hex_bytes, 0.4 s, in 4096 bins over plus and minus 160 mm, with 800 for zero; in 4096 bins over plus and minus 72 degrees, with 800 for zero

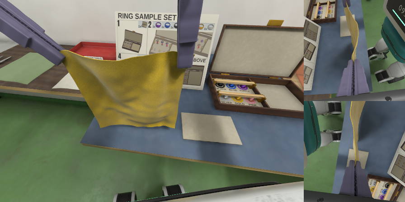R 56 98 183, 14 99 -1, 7 0 100, 2. L -171 99 198, 61 79 -4, -7 0 -100, 2. Base. Head -7 49. Camera 374, 0 75 66, 100 0 0

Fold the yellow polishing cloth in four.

800800800800800800FF7800800800800800800F5E800800800800800
